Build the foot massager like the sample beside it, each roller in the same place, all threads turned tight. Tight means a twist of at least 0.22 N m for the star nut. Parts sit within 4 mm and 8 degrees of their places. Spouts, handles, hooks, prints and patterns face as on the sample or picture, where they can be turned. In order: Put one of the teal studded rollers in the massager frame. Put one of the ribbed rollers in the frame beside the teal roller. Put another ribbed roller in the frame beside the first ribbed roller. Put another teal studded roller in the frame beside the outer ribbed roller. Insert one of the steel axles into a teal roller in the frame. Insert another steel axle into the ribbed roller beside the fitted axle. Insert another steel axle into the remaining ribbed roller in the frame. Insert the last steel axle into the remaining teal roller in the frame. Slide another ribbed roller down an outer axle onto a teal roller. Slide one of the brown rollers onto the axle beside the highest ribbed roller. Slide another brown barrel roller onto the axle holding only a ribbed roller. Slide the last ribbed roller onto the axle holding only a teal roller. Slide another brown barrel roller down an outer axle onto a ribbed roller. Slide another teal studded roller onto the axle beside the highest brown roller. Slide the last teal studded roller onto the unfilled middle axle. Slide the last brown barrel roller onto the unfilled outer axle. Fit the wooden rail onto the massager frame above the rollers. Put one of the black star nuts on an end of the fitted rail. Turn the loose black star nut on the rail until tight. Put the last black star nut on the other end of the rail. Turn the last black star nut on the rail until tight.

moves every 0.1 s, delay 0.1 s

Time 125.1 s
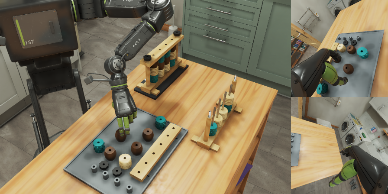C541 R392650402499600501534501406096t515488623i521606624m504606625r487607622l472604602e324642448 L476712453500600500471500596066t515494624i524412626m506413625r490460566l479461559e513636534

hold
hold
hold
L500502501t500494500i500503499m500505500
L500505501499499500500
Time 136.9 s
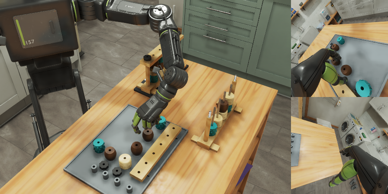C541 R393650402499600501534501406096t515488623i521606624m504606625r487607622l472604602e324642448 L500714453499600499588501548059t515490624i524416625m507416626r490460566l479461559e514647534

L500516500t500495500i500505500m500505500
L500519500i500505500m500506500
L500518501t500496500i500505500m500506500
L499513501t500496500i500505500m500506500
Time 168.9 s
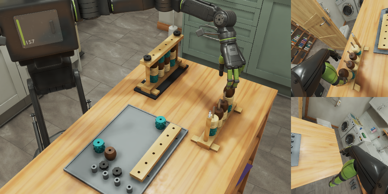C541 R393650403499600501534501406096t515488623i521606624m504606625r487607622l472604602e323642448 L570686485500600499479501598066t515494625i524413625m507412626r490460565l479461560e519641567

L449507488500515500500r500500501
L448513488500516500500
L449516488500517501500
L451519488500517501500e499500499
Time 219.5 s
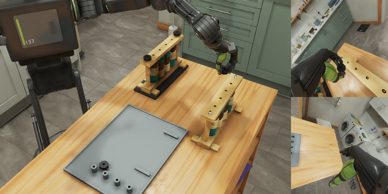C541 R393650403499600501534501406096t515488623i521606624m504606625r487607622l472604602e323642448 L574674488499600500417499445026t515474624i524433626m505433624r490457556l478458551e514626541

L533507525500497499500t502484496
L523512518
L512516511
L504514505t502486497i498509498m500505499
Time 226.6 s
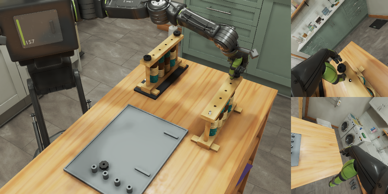C541 R393650403499600500535501406096t515488623i521606624m504606625r487607622l472604602e323642448 L587688498499600500431499428043t515482624i523424626m506424625r490459566l479461560e513637533

L498498500
hold
L497498501
hold
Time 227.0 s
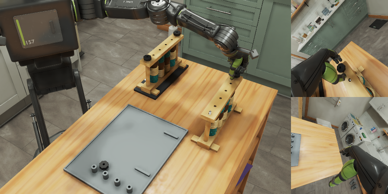C541 R393650402499600501534501406096t515488623i521606624m504606625r487607622l472604602e323642448 L587688497499600500431500428043t515482624i523424626m506424625r490459566l479461560e513637533

hold
L498498501t500499500i500502500m500501500
L498498501500499500500t500495500i500506500m500505500
hold
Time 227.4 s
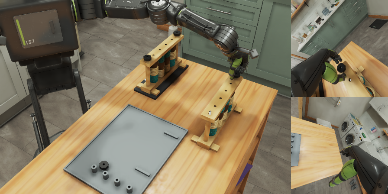C541 R393650403499600501534501406096t515488623i521606624m504606625r487607622l472604602e323642448 L587688498500600500431500428042t515482624i523425626m506425625r490459566l479461560e513637533

Lt500496500i500506500m500505500
Lt500496500i500506500m500505500
Li500506500m500505500
Lt500496500i500502499m500505500
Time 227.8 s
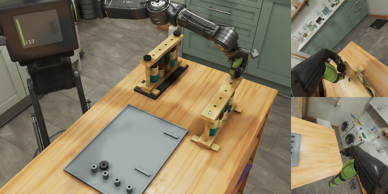C541 R393650403499600501534501406096t515488623i521606624m504606625r487607622l472604602e323642448 L587688498499600500432500427030t515476624i524432626m506432625r490459566l479461560e513637532

Lt500498500i500503499m500501500
L498498501500503500500t501491498i499506498m500503498r500500498l500499498
L498498501500512500500t501485496i499509498m500506497r500500497l501500497
L498498501500524500500t501488497i499507498m500505498l501500497e512491536
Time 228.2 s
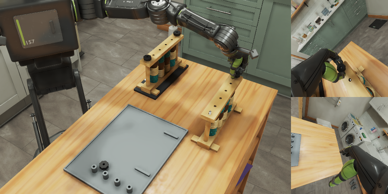C541 R393650402499600501534501406096t515488623i521606624m504606625r487607622l472604602e323642448 L587688497499600500426500432026t515475624i524434625m506433625r490459565l479461558e514636536

L498498502499536500500t500488497i499507498m500506498r500500497l501500497
L498498502499543500500r500500497
L498499501500547500500t500486496i499508498m500506498r500500497l500500498
L498499500500548500500t499485496i499509498m500507498r500500497l500500498e504508542
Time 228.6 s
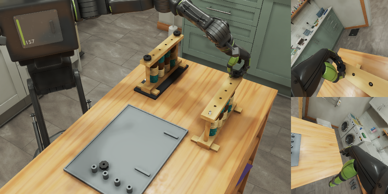C541 R393650403499600501534501406096t515488623i521606624m504606625r487607622l472604602e323642448 L587688497499600500403499476026t516474624i524434625m506434625r490460561l479461555e518635553

L498498500500548500500t499484496i499510498l500500498
L498499501499547500500r500499497l500499498
L498499501499545500500m500508497
L498499501499542500500l500499499
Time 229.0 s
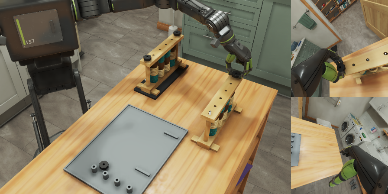C541 R393650403499600501534501406096t515488623i521606624m504606625r487607622l472604602e323642448 L587688497500600500410500544025t516474624i524435626m506433625r490459558l479460553e519639569

L498499501500540500500r499499498l500499499
L498499501500538500500
L498499501500537500500
L498498501499534500500r500499499l500499499e500498470
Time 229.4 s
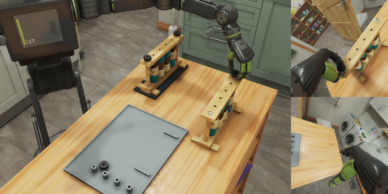C541 R393650403499600501534501406096t515488623i521606624m504606625r487607622l472604602e323642448 L587688497500600500455500589025t515474624i524435626m507433625r490458556l478459551e519641567

L499498501499528500500
L498498501500517499500
hold
L498498501
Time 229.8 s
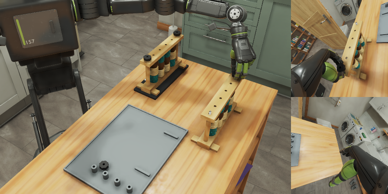C541 R393650402499600501534501406096t515488623i521606624m504606625r487607622l472604602e323642448 L587688497501600499480501598025t516474624i524435626m507434625r490457556l478458551e519641558

hold
hold
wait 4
L499498502500499500500t500488497i499506498m500505498
L499498502500497500500t500497500i500502500m500502500
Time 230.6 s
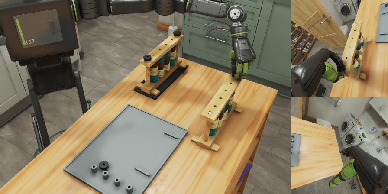C541 R393650403499600501534501406096t515488623i521606624m504606625r487607622l472604602e323642448 L587688497501600499480501598025t516474624i524435626m507434625r490457556l478458551e519641558

L499498502500488500500t500501500i500499500m500499500
L499498502500478500500t500503500i500497500m500497500
L498499502500469500500t500505500i500494500m500495500
L498499501500464500500t500508500i500489499m500491500r500503503l500501501
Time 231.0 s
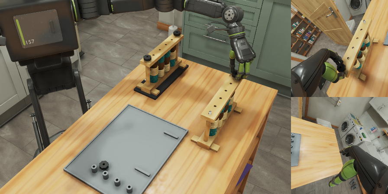C541 R393650403499600501534501406096t515488623i521606624m504606625r487607622l472604602e323642448 L587688498500600500453500588033t515478624i525431626m507430625r490457556l478458551e519640568

L498498500499462500500t500505500i499490499m500494500r500502506l501502505
L498498499500461500500t500502500i499495500r500501505l500501504
L498498500500459500500i499500500r500500503l501501506
L499498500500456499500r500500502
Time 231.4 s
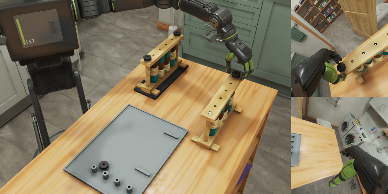C541 R393650403499600501534501406096t515488623i521606624m504606625r487607622l472604602e323642448 L587688497500600500413500548044t515483624i524423625m507424625r490460561l478460555e519640571

L499498501500453500500i500502500r500500502l501501504
L499498501500452500500i500501500r500500502l500500502
L499498501500452500500r500500502e497489454
L499498501501452500500r500500502
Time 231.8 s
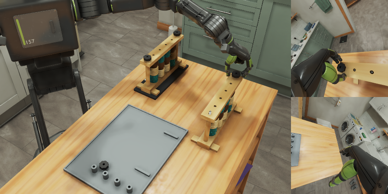C541 R393650403499600501534501406096t515488623i521606624m504606625r487607622l472604602e323642448 L587688498500600499402500482043t515482624i524424625m507424625r490460564l479461559e519636558

L498498501501454500500r500500502
L498499501500461500500
L498499501500470500500
L497498502500483500500
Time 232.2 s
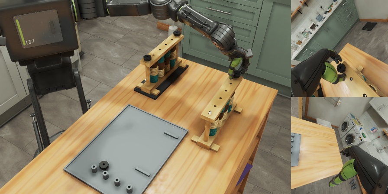C541 R393650402499600501534501406096t515488623i521606624m504606625r487607622l472604602e323642448 L587688498500600499428499431043t515482624i524424625m507424625r490460566l479461559e514637536

hold
hold
hold
Lt500495500i500505500m499505500
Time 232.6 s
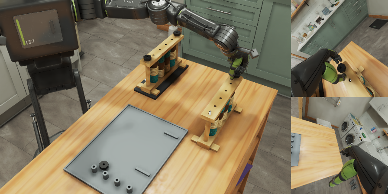C541 R393650403499600500535501406096t515488623i521606624m504606625r487607622l472604602e323642448 L587688498500600499431499427043t515482624i524424625m507424625r490460566l479461559e513637533

L498499500500499500500
Lt500495500i500505500m500505500
L498498501500500500500t500495500i500505500m500505500
L498498502i500505500m500505500
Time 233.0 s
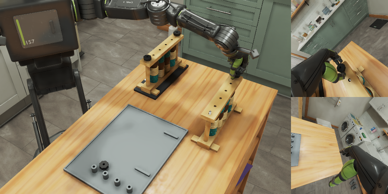C541 R393650402499600501534501406096t515488623i521606624m504606625r487607622l472604602e323642448 L587688497499600500432499427033t515478625i524430625m506429625r490460566l479461559e513638532

Lt499500500i500505500m500505500
Li500505500m500505500
L498498502500503500500t500498500i500501500m500501500
L498499501500513500500t500490498i499502499m500502499r500500499
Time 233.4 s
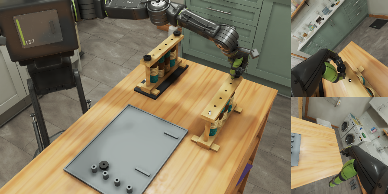C541 R393650403499600501534501406096t515488623i521606624m504606625r487607622l472604602e323642448 L587688498499600500431499427029t515478625i524435626m506435626r490460566l479461559e513638532

L497499501500524500500t501483496i499504498m500504498r500500497l500500497e512491537
L498498502500535500500t501480495i499508498m500507497l501500497
L499498502500543500500r500500497
L499498501499547500500i499509498m500508497r500500497l501499498
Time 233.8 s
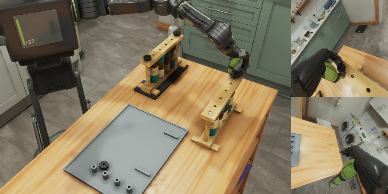C541 R393650403499600501535501406096t515488623i521606624m504606625r487607622l472604602e323642448 L587688497499600500408499460026t516475624i524434625m506434625r490460563l479461557e517635547

L498498501499548500500l501500498
L498498501499548500500t499482495r500500497l500500498
L498499501500548499500l500500498
L498499501500545499500r500499497l500500498
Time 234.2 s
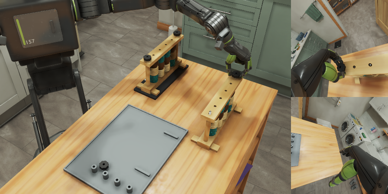C541 R393650403499600501534501406096t515488623i521606624m504606625r487607622l472604602e323642448 L587688497500600500404500528026t516475624i524434625m507434625r490460560l479460554e519639567

L499498501500542500500
L499498501499540500500r500499498l500499498e500499497
L499499501499539500500
L499498501499537500500
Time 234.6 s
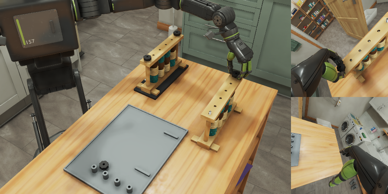C541 R393650403499600501534501406096t515488623i521606624m504606625r487607622l472604602e323642448 L587688497500600500438500578026t515474624i524434626m507434625r490459557l479460552e519641571

L498498501500534500500r499499499l500499499
L498498500500529499500
L498498500500517499500t500489497i499507498m499506498r500499499
Lt500487497m499507498r500498499
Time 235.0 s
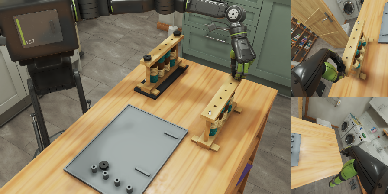C541 R393650402499600501534501406096t515488623i521606624m504606625r487607622l472604602e323642448 L587688497500600499478501598026t515475624i524434625m507434625r490458556l478458551e519641560

Lt501485497i498508498
Lt500487497i499506498m500505498
Lt500491498i499504499m500504499
L498498501500499500500t500497500i500501500m500501500r500501500
L498498501500496500500t500501500i500499500m500499500
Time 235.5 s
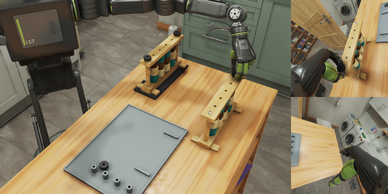C541 R393650403499600501534501406096t515488623i521606624m504606625r487607622l472604602e323642448 L587688497501600499480501598027t515476625i524434625m506434625r490457556l478458551e519641558

L499499502500487500500t500503500i500497500m500497500
L498499502500477500500t500505500i500493500m500494500
L498498501500469500500t500507500i500490500m500491500r500501502l500501501
L498498500500464500500t500504500i500493500m500493500r500502506l501502505
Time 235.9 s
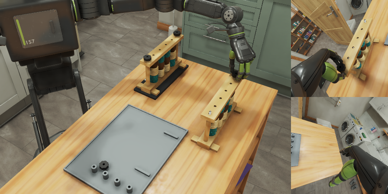C541 R393650403499600501534501406096t515488623i521606624m504606625r487607622l472604602e323642448 L587688498500600500457500590036t515480625i524429626m506429626r490458556l478458551e519641565

L498498500499462500500i500497500r500501505l500502504
L498498500499461500500t500499500l501502504
L499498501500459500500r500499504l501502503e500493493
L499498501500456500500
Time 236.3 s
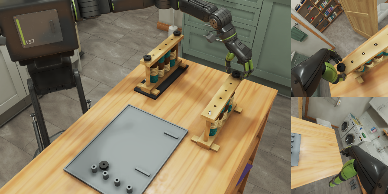C541 R393650403499600501534501406096t515488623i521606624m504606625r487607622l472604602e323642448 L587688498500600499416500554044t515483625i524424626m506424626r490459561l479461556e519641572

L499498501500453500500r500500502l500500502
L499499501500452500500r500500502e499487461
L499498501501452500500r500501501
L499497501501452500500r500501501l500499501
